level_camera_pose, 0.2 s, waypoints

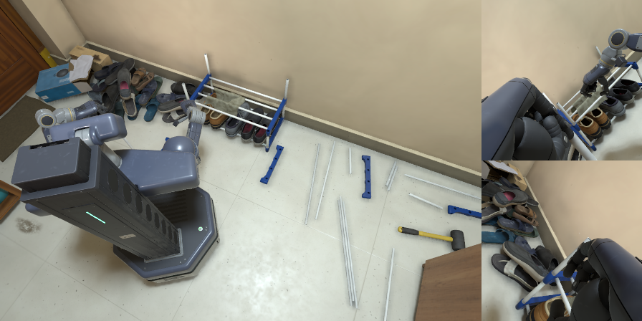R -360 1213 963, -17 94 30, -44 -34 83, 18, tips 17 23 107, 17 70 108, 6 43 74, -10 41 66, -21 39 60. L -663 1004 784, 41 89 20, -70 45 -56, 0, tips 21 -43 80, 19 -40 121, 6 -44 75, -10 -40 67, -22 -38 60. Base. Camera 1586, -5 88 48, 100 5 0
R410803491483594530456466583018t500500500i500500500m500500500r500500500l500500500 L334751446541589520430545444000t500500500i500500500m500500500r500500500l500500500 B500500500

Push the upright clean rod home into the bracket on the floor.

R410803491483594529457466583019t500501500m500500499r500500498 L334753446541589519430544444000i503510495r500501500l500500501
